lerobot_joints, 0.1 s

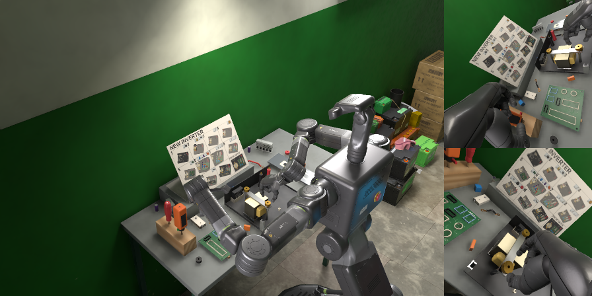R joints 81 1 -95 121 44 -105 109, 306 88 149, 0 -1 -100, 99 10 0, 23, tips 16 22 124, 13 76 127, 7 43 74, -10 40 66, -21 39 60. L joints 78 97 -66 108 113 -68 -31, 358 430 273, 0 0 -100, -75 66 0, 20, tips 17 -22 107, 17 -72 108, 6 -43 74, -10 -40 66, -21 -39 59. Torso joints 361. Base. Camera -527 1189 1375, 58 -57 -57, -70 -71 -1
{"right_j1.pos": 80.7, "right_j2.pos": 1.4, "right_j3.pos": -94.9, "right_j4.pos": 120.6, "right_j5.pos": 44.4, "right_j6.pos": -104.8, "right_j7.pos": 108.9, "right_grip.pos": 23, "right_thumb_x.pos": 15.6, "right_thumb_y.pos": 22.1, "right_thumb_z.pos": 124.4, "right_index_x.pos": 13.4, "right_index_y.pos": 75.8, "right_index_z.pos": 126.8, "right_middle_x.pos": 6.6, "right_middle_y.pos": 43.5, "right_middle_z.pos": 74.4, "right_ring_x.pos": -9.6, "right_ring_y.pos": 40.3, "right_ring_z.pos": 65.8, "right_little_x.pos": -21.4, "right_little_y.pos": 38.8, "right_little_z.pos": 59.6, "left_j1.pos": 77.8, "left_j2.pos": 96.7, "left_j3.pos": -66.2, "left_j4.pos": 108.3, "left_j5.pos": 113.1, "left_j6.pos": -68.0, "left_j7.pos": -30.9, "left_grip.pos": 21, "left_thumb_x.pos": 16.7, "left_thumb_y.pos": -22.2, "left_thumb_z.pos": 106.7, "left_index_x.pos": 16.7, "left_index_y.pos": -71.6, "left_index_z.pos": 107.7, "left_middle_x.pos": 6.4, "left_middle_y.pos": -43.3, "left_middle_z.pos": 73.9, "left_ring_x.pos": -9.8, "left_ring_y.pos": -40.3, "left_ring_z.pos": 66.0, "left_little_x.pos": -21.2, "left_little_y.pos": -39.1, "left_little_z.pos": 59.5, "t1.pos": 360.7, "forward.pos": 0.0, "left.pos": 0.0, "turn_left.pos": 0.0}

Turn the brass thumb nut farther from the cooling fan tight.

{"right_j1.pos": 79.8, "right_j2.pos": 1.5, "right_j3.pos": -96.2, "right_j4.pos": 120.2, "right_j5.pos": 43.0, "right_j6.pos": -104.1, "right_j7.pos": 109.0, "right_grip.pos": 23, "right_thumb_x.pos": 15.4, "right_thumb_y.pos": 22.3, "right_thumb_z.pos": 124.4, "right_index_x.pos": 12.3, "right_index_y.pos": 75.2, "right_index_z.pos": 126.7, "right_middle_x.pos": 6.5, "right_middle_y.pos": 43.5, "right_middle_z.pos": 74.5, "right_ring_x.pos": -9.6, "right_ring_y.pos": 40.3, "right_ring_z.pos": 65.9, "right_little_x.pos": -21.0, "right_little_y.pos": 38.9, "right_little_z.pos": 59.2, "left_j1.pos": 77.8, "left_j2.pos": 96.7, "left_j3.pos": -66.2, "left_j4.pos": 108.3, "left_j5.pos": 113.1, "left_j6.pos": -68.0, "left_j7.pos": -30.9, "left_grip.pos": 22, "left_thumb_x.pos": 16.9, "left_thumb_y.pos": -21.9, "left_thumb_z.pos": 106.9, "left_index_x.pos": 16.4, "left_index_y.pos": -71.6, "left_index_z.pos": 107.6, "left_middle_x.pos": 6.4, "left_middle_y.pos": -43.9, "left_middle_z.pos": 73.7, "left_ring_x.pos": -9.9, "left_ring_y.pos": -40.1, "left_ring_z.pos": 65.4, "left_little_x.pos": -21.0, "left_little_y.pos": -39.0, "left_little_z.pos": 59.5, "t1.pos": 360.7, "forward.pos": 0.2, "left.pos": 0.2, "turn_left.pos": 0.0}
